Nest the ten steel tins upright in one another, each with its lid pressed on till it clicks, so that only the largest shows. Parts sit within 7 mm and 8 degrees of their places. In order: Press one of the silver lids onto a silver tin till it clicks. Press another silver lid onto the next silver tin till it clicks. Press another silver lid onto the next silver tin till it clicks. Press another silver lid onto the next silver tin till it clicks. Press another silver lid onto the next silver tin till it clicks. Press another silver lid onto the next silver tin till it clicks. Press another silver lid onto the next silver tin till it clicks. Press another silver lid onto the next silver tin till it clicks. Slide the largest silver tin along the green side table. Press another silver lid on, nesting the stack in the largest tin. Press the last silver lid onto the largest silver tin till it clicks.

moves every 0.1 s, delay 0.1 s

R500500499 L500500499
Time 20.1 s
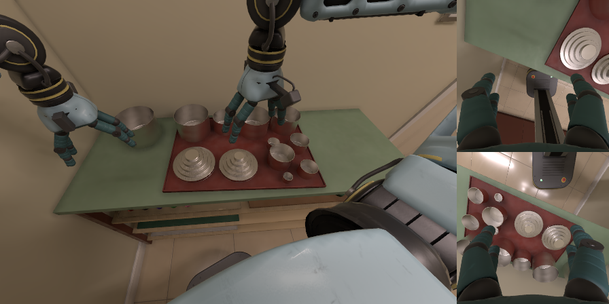C551 R517564319500600500410500455112t519434631i519566631m481566631r481434631e589505293 L424575311500600500589500545112t519566631i519434631m481434631r481566631e392533243

R501499500
R504498502501502501500
R510495507501505502500
R518493513502508504500e516507492
R527491519502512506500e523512488
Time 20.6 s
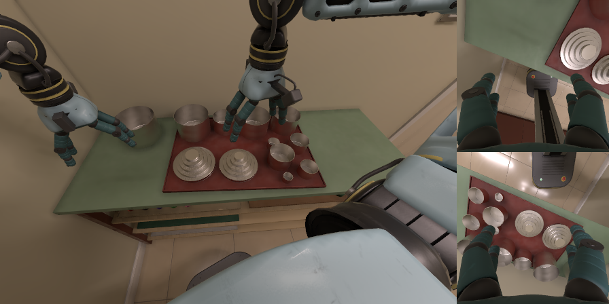C551 R519563320499600501409499458112t519434631i519566631m481566631r481434631e592506292 L424575311500600500589500545112t519566631i519434631m481434631r481566631e392533243

R535491523502515508500e529518485
R541492525502517509500e533525484
R545495525500518511500e535532484
R545501524499518513500e535540487
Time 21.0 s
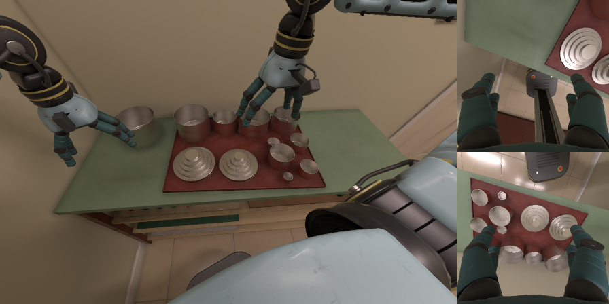C551 R529560328490599503404491473112t519434631i519566631m481566631r481434631e602514286 L424575311500600500589500545112t519566631i519434631m481434631r481566631e392533243

R542508521497516514500
R535516519495513514500e528555499
R523524516493509514500e521559506
R509530513492504513500e511560516
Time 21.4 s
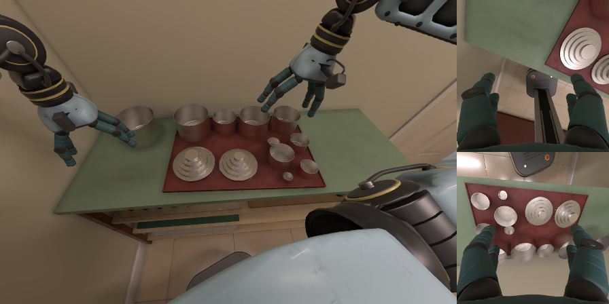C551 R542563335474596502404474490112t519434631i519566631m481566631r481434631e612531285 L424575311500600500589500545112t519566631i519434631m481434631r481566631e392533243

R493533510491499511500e501557526
R477533507492494507500e491554535
R464531504494490503500e480547543 Le501500501
R455526502496486499500e471536547 Le500500500
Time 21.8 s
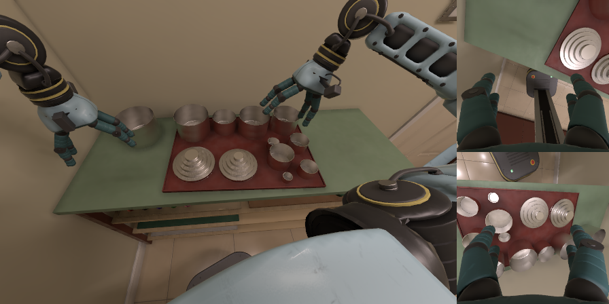C551 R540573339462592493408462493112t519434631i519566631m481566631r481434631e611548293 L424575311500600500589500545112t519566631i519434631m481434631r481566631e392533243

R451520500499484495500e465522548
R450514498502483491500e460507546 Le501498501
R454510497505483488500e459495542 Le501500501
R460505497508484485500e460486536 L500499498e501502501
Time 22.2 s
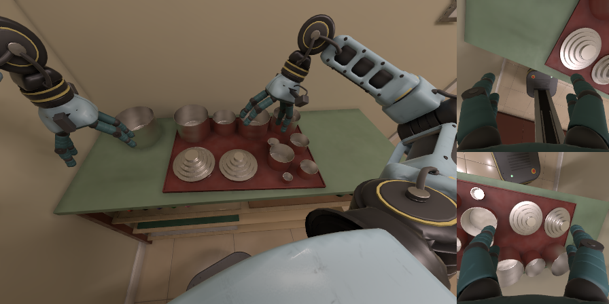C551 R525581339469594485409466478112t519434631i519566631m481566631r481434631e600554308 L424576311500600500589500545112t519566631i519434631m481434631r481566631e392533242

R468502499510486484500e461479530
R475499500511489484500e466475523
R482497502511491485500e469476518
R487496502510494487500e477479512
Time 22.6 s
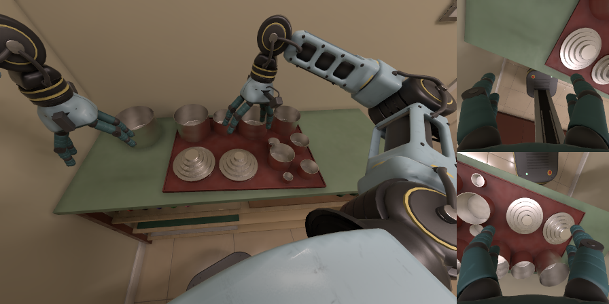C551 R515581339488599491409485461112t519434631i519566631m481566631r481434631e589546316 L424575311500600500589500545112t519566631i519434631m481434631r481566631e392533242

R492496503508495490500e482482508
R495497502506497493500e487486505
hold
hold
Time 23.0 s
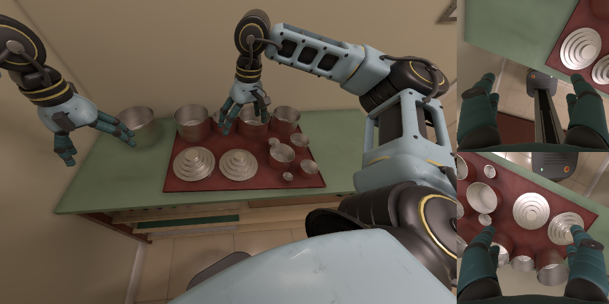C551 R513581341499600499410499456112t519434631i519566631m481566631r481434631e584541319 L424575311500600500589500545112t519566631i519434631m481434631r481566631e392533243

hold
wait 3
R500499498
R500499497
hold
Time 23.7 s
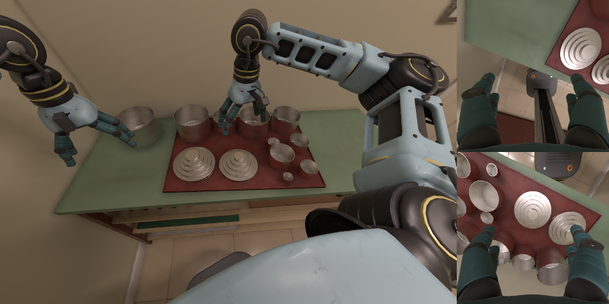C551 R512581341500600500410500455112t519434631i519566631m481566631r481434631e584541319 L424575311500600500589500545112t519566631i519434631m481434631r481566631e392533242

hold
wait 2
Rt500497499i500503499m500503499r500497499
Rt500489494i500512494m500512494r500488494
Rt500479488i500521488m500521488r500479488
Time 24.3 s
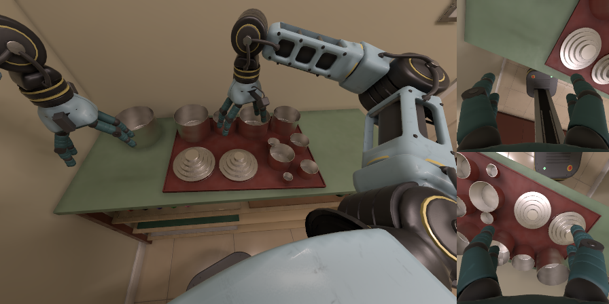C551 R512580341500600500410500455112t519430630i519569630m481569630r481431630e584541319 L424575311500600500589500545112t519566631i519434631m481434631r481566631e392533242

Rt500476484i500524484m500524484r500476484
Rt500482487i500519486m500519486r500481486
hold
Rt500497497
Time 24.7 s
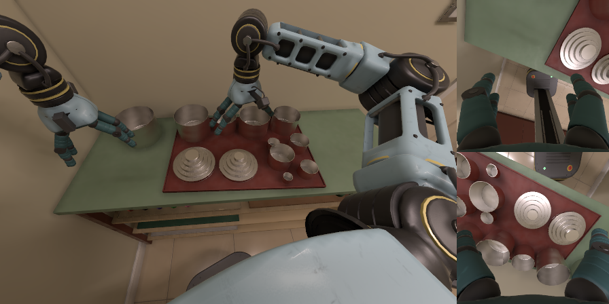C551 R512580341500600500411500455112t519406613i519593615m481593615r481407615e584541319 L424575311500600500589500545112t519566631i519434631m481434631r481566631e392533243

hold
Rt500503502i500498501m500498501r500502501
R500506499t500513508i500487508m500487508r500513508
R500515499t500513509i500487509m500487509r500513509
R500528499t500513508i500487508m500487508r500513508
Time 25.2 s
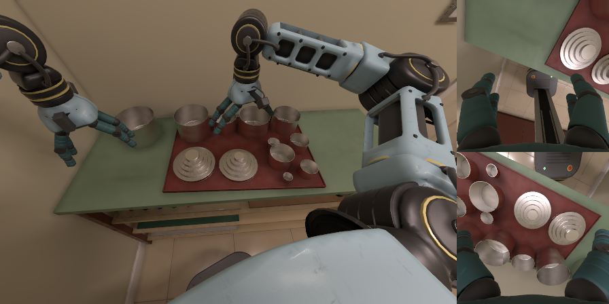C551 R512581341500600500411500455112t519414619i519587618m481587618r481413618e584542319 L424575311500600500589500545112t519566631i519434631m481434631r481566631e392533243

R500540499t500512508i500488508m500488508r500512508
R500550499t500511507i500489507m500489507r500511507
R501557499t500513507i500487508m500487508r500513508
R501556499t500513504i500487505m500487505r500513505
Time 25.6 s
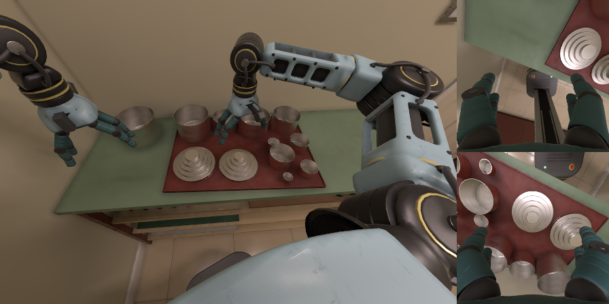C551 R512594341500600500411500455112t519428628i519573627m481573627r481427627e585547319 L424575311500600500589500545112t519566631i519434631m481434631r481566631e392533243

R501550499t500512502i500487503m500487503r500513503
R500539498t500513500i500489501m500489501r500511501
R500528498t500512500i500488500m500488500r500512500
R500517498t500512500i500488500m500488500r500512500
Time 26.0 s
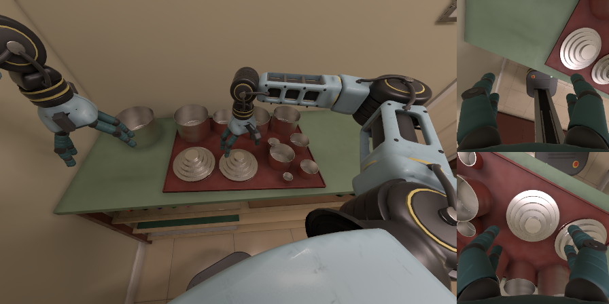C551 R512610341500600500410500455097t519445631i519559631m481559631r481441631e586551319 L424575311500600500589500545112t519566631i519434631m481434631r481566631e392533242

Rt500512500i500488500m500488500r500512500
R500503499t500512500i500488500m500488500r500512500
Rt500512500i500488500m500488500r500512500
Rt500512500i500488500m500488500r500512500
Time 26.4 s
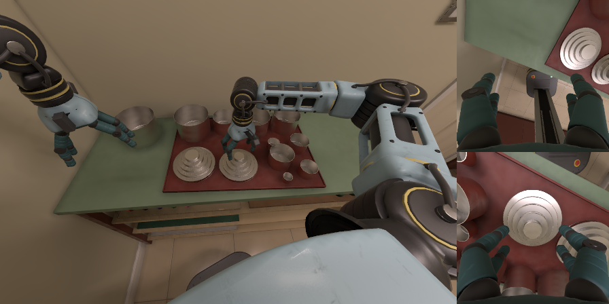C551 R512613341500600500411500455068t519460631i519545631m481545631r481455631e586552319 L424575311500600500589500545112t519566631i519434631m481434631r481566631e392533242

Rt500505500i500488500m500488500r500512500
R500499499t500505500i500490500m500490500r500510500
Rt500503500i500495500m500495500r500505500
Rt500501500
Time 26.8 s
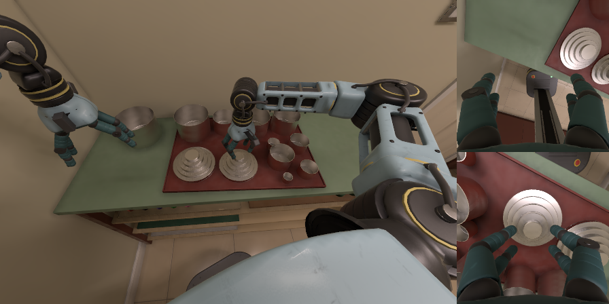C551 R512613341500600500411500455047t519469631i519532631m481532631r481468631e586552319 L424575311500600500589500545112t519566631i519434631m481434631r481566631e392533242

R500500499t500507499i500491498m500491498r500509498
R500507499t500503499i500496499m500496499r500504499
R500516499t500508499i500489498m500489498r500511498
R500522499t500498501i500502501m500502501r500498501e497503502
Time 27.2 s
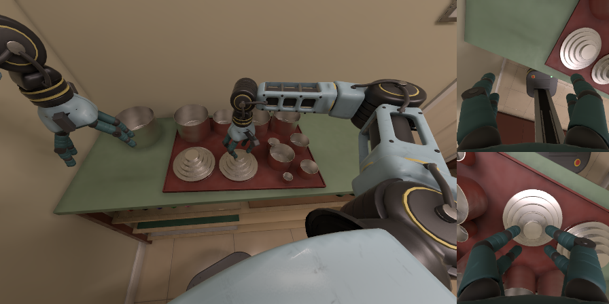C551 R512615341500600500411500455035t519474630i519525630m481525630r481475630e585553319 L424575311500600500589500545112t519566631i519434631m481434631r481566631e392533243

R500524499
R501520499
R501515499t500498500
hold
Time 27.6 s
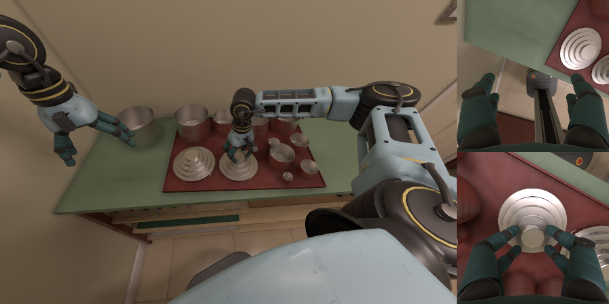C551 R512622341500600500411500455040t519472631i519528631m481528631r481472631e585553319 L424575311500600500589500545112t519566631i519434631m481434631r481566631e392533242

Ri500501500m500501500r500499500
R500501499
hold
hold
hold
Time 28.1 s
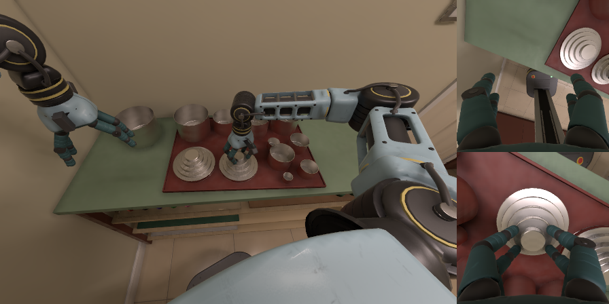C551 R512623341500600500411500455041t519471631i519529631m481529631r481471631e585554319 L424575311500600500589500545112t519566631i519434631m481434631r481566631e392533243

Rt500511500i500489500m500489500r500511500
Rt500512500i500488500m500488500r500512500
Rt500513500i500487500m500487500r500513500
Rt500508500i500489500m500489500r500512500
Rt500508497i500487495m500486495r500513495
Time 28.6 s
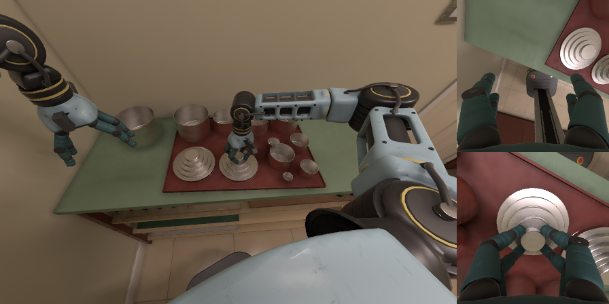C551 R512623341500600500411500455021t519482632i519519632m481520632r481480632e585554319 L424575311500600500589500545112t519566631i519434631m481434631r481566631e392533243

Rt500517491i500473486m500472485r500527486
Rt500525485i500462475m500461474r500538475
Ri500464477m500463476r500536477
R501498499t499523488i500465477m500465477
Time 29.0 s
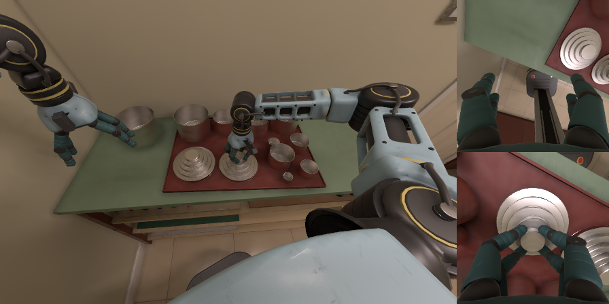C551 R512623341500600500411500455015t520485630i519516631m481516631r481484631e585554319 L424575311500600500589500545112t519566631i519434631m481434631r481566631e392533242

R502495498t498522489
R507491496499501500500
R516487494498503499500
R527483491496505498500
